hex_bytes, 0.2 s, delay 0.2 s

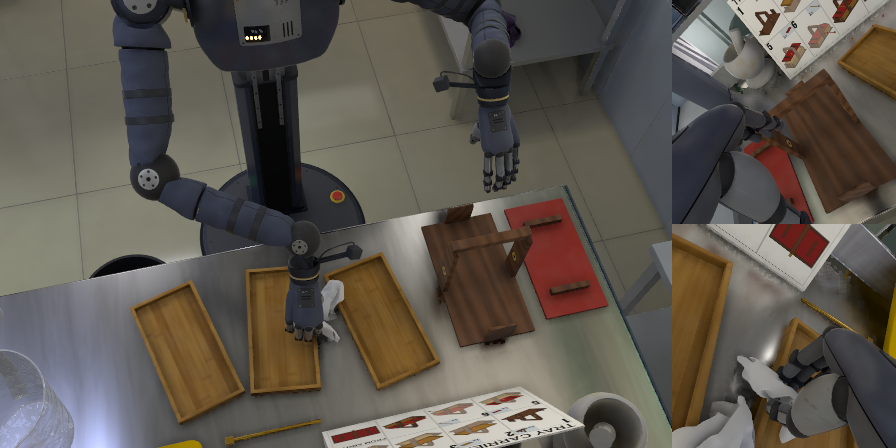R -26 1511 592, 0 100 0, 5 0 -100, 6, tips 15 33 124, 21 55 126, 4 54 125, -13 57 121, -28 54 109. L 315 1292 861, 0 100 0, -21 0 98, 96, tips 15 12 123, 21 -106 124, 4 -106 125, -13 -107 122, -28 -104 102. Base. Camera 2396, 1 87 49, 100 -1 0

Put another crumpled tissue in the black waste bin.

8027FF748800800800FED7FD8228018007EE7FC8007E08028007D7801800800800800800800800800800000800800800800800800800800800800800800800800800800800800
